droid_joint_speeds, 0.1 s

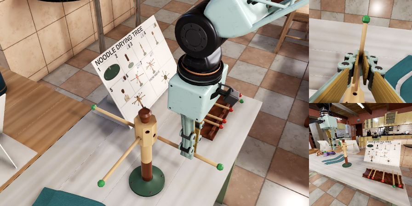R joints 5 37 97 0 46 -3, 825 -61 259, 1 0 -100, 2 100 0, 8. Torso joints 143. Camera 653 400 856, 38 -63 -67, -86 -51 0

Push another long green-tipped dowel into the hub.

[0.00, 0.01, -0.03, 0.00, 0.02, 0.00, 1.00, 0.000]
